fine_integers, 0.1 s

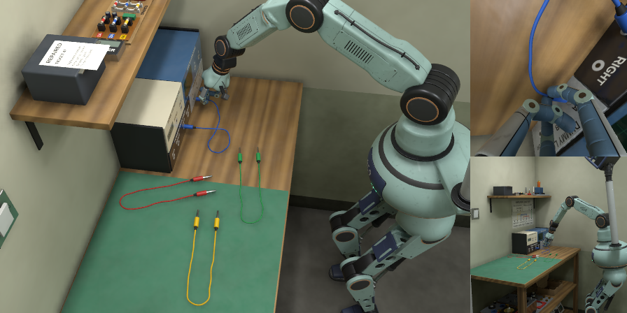R 540 -391 34, 34 -9 -94, 90 -25 35, 14, tips 0 28 103, 9 1 142, -8 1 142. Base. Camera 537 906 1211, -4 -66 -75, -100 9 -2
54009,-39102,3351,22584,17223,3164,1448,0,2844,10271,882,89,14224,-833,116,14191,0,0,0

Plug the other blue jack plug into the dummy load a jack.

54749,-39273,3350,22596,17236,3160,1962,0,2851,10261,-1196,-372,12876,1158,-388,12803,-3,1,-1
